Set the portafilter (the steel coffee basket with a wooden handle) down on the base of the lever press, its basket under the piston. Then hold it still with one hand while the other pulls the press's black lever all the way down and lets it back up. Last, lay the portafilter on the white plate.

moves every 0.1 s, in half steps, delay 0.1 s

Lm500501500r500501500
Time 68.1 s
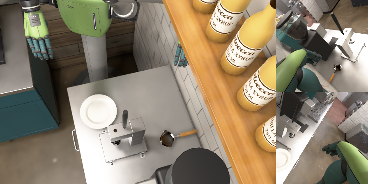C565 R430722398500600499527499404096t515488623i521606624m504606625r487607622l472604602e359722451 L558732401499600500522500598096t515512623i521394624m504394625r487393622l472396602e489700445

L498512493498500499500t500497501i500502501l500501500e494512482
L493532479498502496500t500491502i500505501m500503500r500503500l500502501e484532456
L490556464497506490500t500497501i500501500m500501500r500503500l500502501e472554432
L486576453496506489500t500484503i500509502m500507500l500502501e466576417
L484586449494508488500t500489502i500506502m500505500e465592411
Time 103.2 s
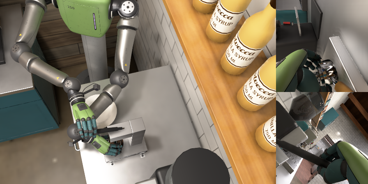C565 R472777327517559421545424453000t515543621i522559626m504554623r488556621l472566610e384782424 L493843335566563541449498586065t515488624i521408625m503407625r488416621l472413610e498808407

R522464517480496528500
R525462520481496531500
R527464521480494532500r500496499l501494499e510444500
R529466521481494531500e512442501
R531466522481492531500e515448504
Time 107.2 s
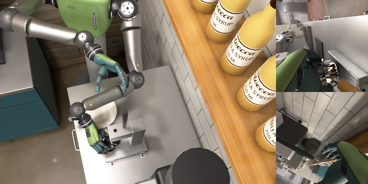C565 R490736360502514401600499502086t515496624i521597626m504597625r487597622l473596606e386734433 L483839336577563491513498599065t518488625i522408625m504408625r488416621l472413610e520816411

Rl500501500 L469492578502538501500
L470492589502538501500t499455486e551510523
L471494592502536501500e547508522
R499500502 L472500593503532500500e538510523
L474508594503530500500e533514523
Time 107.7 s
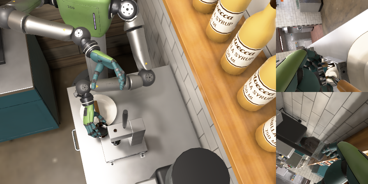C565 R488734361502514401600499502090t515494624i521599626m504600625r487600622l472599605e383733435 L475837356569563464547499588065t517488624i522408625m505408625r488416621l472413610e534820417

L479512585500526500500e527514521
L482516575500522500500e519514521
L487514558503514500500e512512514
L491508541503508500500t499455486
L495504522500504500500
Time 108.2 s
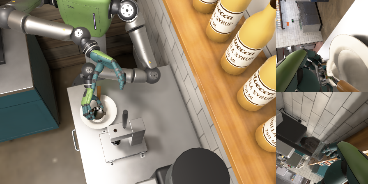C565 R488734361502514401600499502090t515494624i521599626m504600625r487600622l472599605e383733435 L470841377559563449566498575065t517488624i522408625m505408625r488416621l472413610e541824423

hold
hold
L498498499503500500500
hold
hold
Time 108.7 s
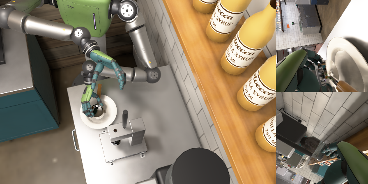C565 R488734361502514401600499502090t515494624i521599626m504600625r487600622l472599605e383733435 L469842380558563448568498574065t516488624i522408625m505408625r488416621l472413610e542824424

L501506498508500499500
L501514496516500500500
L501520496520500501500
L500520497518500499500
L501518498511500499500
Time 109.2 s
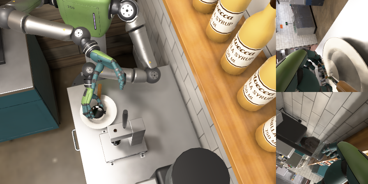C565 R488734361502514401600499502090t515494624i521599626m504600625r487600622l472599605e383733435 L469845379558567455568491573065t516488624i522408625m505408625r488416621l472413610e541824424

L500516500t499465492i500523499m500514499
L500510500t499488499i500508501m500505500
L500504500t500501500i500499500m500499500l500499500
Lt500501500r500498500
Lt500501500i500498500m500498500r500497500l500498499
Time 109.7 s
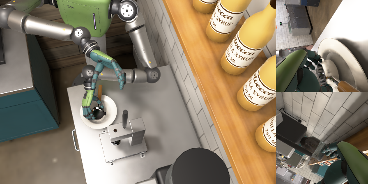C565 R488734361502514401600499502090t515494624i521599626m504600625r487600622l472599605e383733435 L469848379558569457568487573068t516490625i522408626m504407625r488416621l472413610e541825424

Lt500501500i500498500m500497500r500496500l500497499
Lt500504499i500494500m500494500r500494500l500494498
Lt500514499i500493500m500490500r500490500l499490496
Lt499512499i499495500m500493500r500492500
Lt499507500m500498500
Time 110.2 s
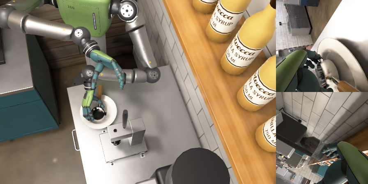C565 R488734361502514401600499502090t515494624i521599626m504600625r487600622l472599605e383733435 L470849379559569458568487572081t516496624i522400625m504400626r487408622l473408608e541825424

Li499501500m500502500r500499500
Lt500499501i500503500m500504500
Li500504500m500504500
Lt500499500i500504500m500505500
hold
hold
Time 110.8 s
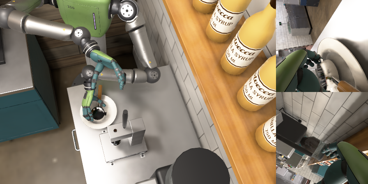C565 R488734361502514401600499502090t515494624i521599626m504600625r487600622l472599605e383733435 L470848379559569458568487572085t515503625i521403626m504402625r487404622l473406607e541825424

hold
hold
L500486500
L499468502t500503500i500497500m500498500r500497500l499495498
L498452503t500505500i500495500m500496500r500495500l499493497
L496440505t500502500i500498500m500498500r500498500l500495498
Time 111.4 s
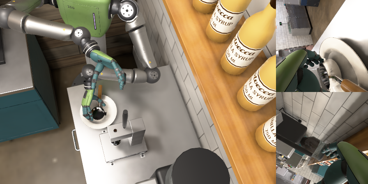C565 R488734361502514401600499502090t515494624i521599626m504600625r487600622l472599605e383733435 L469845379559569458568487572084t515503624i521404626m504403625r487403622l473406607e541824423

L498426503493508502500t500503500i500497500m500496500r500496500l500496498e502470478
L500416503485516503500t500502500
L504418501482520501500l500498499
L506426499482520501500
L504454498489512501500
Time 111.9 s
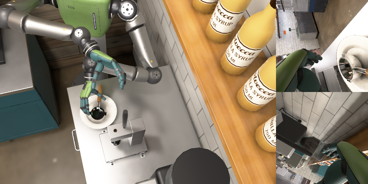C565 R488734361502514401600499502090t515494624i521599626m504600625r487600622l472599605e383733435 L469826379553566446575494566095t515508624i521398625m504398626r487397622l472399604e543817419

hold
L500500500
hold
hold
hold
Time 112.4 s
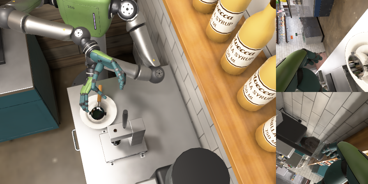C565 R488734361502514401600499502090t515494624i521599626m504600625r487600622l472599605e383733435 L470820379550563440578498562095t515509624i521398625m504398626r487397622l472398604e545815419

hold
hold
hold
hold
hold
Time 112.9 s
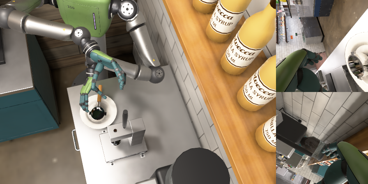C565 R488734361502514401600499502090t515494624i521599626m504600625r487600622l472599605e383733435 L470820379550563440578498562095t515509624i521398625m504398626r487397622l472398604e545815419

done
